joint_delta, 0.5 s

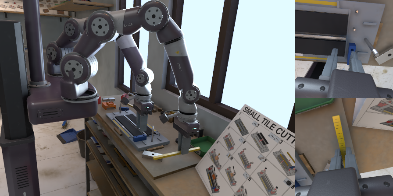R joints 33 32 32 93 -1 23 -28, 382 -404 75, 1 -1 -100, -9 -100 1, 11. L joints -56 45 19 81 0 35 49, 319 -190 85, 0 0 -100, -11 -99 0, 28. Torso joints 756. Base. Camera -117 -946 497, 49 82 -30, 86 -50 6

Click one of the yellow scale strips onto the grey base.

R377319529677492484902489 L650451522553499475076500 B500500500
